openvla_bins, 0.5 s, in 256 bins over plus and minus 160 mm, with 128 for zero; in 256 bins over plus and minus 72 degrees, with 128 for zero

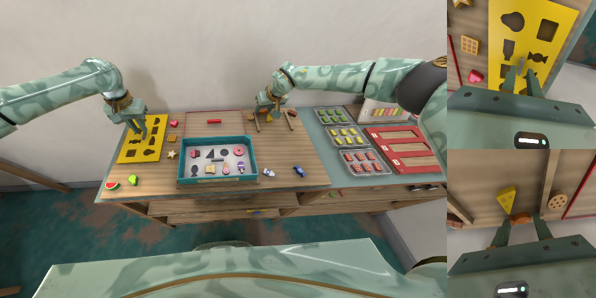R 177 -174 663, -8 20 98, -98 17 -11, 47. L -314 -74 561, 0 56 83, -100 5 -4, 22. Base. Camera 488, 0 -56 -83

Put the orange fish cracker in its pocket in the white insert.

129 128 128 128 128 128 84 128 128 128 128 128 128 51 128 128 128
